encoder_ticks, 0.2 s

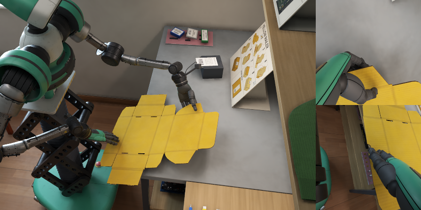R joints -31 40 -22 136 15 -59 -6, 215 -134 784, -6 -15 -99, 68 71 -16, 30, tips 55 104 74, 27 143 97, 4 154 101, -17 144 97, -39 120 88. L joints 40 12 -23 64 46 -61 113, 654 69 892, 40 -87 -27, -21 -38 90, 30, tips 15 -24 125, 21 -68 125, 4 -68 125, -13 -68 122, -28 -68 109. Torso joints 321. Base. Camera 646 -1051 2000, -11 71 -70, 99 14 -1
1692,2498,1795,3595,2222,1373,1979,30,55,104,74,27,143,97,4,154,101,-17,144,97,-39,120,88,2501,2183,1783,2782,2567,1349,3332,30,15,-24,125,21,-68,125,4,-68,125,-13,-68,122,-28,-68,109,321,0,0,2048

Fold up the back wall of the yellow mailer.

1694,2497,1794,3594,2221,1371,1979,30,55,104,74,27,143,97,4,154,101,-18,145,97,-40,123,85,2501,2183,1783,2781,2567,1350,3332,21,15,-29,125,21,-63,125,4,-63,125,-13,-62,122,-28,-63,109,321,0,0,2048
